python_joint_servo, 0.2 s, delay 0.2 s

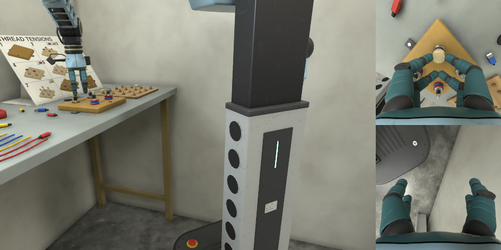R joints -12 5 -12 25 -52 -1 90, 134 -260 528, 22 -1 -98, 88 -42 20, 112, tips 19 -66 131, 19 66 131, -19 66 131, -19 -66 131. L joints -6 79 -20 98 74 -67 -166, 365 470 905, 0 0 -100, 100 1 0, 19, tips 19 19 130, 19 -17 131, -19 -6 127, -19 7 127. Torso joints 829. Base. Camera -653 503 1076, 86 -40 -31, -42 -91 -1
right.servo_j([-0.202, 0.090, -0.215, 0.445, -0.903, -0.025, 1.572])
right.gripper.move(0.112)
right.move_thumb(0.019, -0.066, 0.131)
right.move_index(0.019, 0.066, 0.131)
right.move_middle(-0.019, 0.066, 0.131)
right.move_ring(-0.019, -0.066, 0.131)
left.servo_j([-0.100, 1.384, -0.353, 1.715, 1.300, -1.162, -2.901])
left.gripper.move(0.019)
left.move_thumb(0.019, 0.019, 0.130)
left.move_index(0.019, -0.017, 0.131)
left.move_middle(-0.019, -0.006, 0.127)
left.move_ring(-0.019, 0.007, 0.127)
torso.move(0.829)
base.move(0.000, 0.000, 0.000)

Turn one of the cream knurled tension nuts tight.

right.servo_j([-0.202, 0.090, -0.214, 0.445, -0.903, -0.025, 1.571])
left.servo_j([-0.084, 1.361, -0.346, 1.702, 1.288, -1.185, -2.751])
left.gripper.move(0.022)
left.move_thumb(0.019, 0.021, 0.130)
left.move_index(0.019, -0.019, 0.131)
left.move_middle(-0.019, -0.008, 0.127)
left.move_ring(-0.019, 0.008, 0.127)
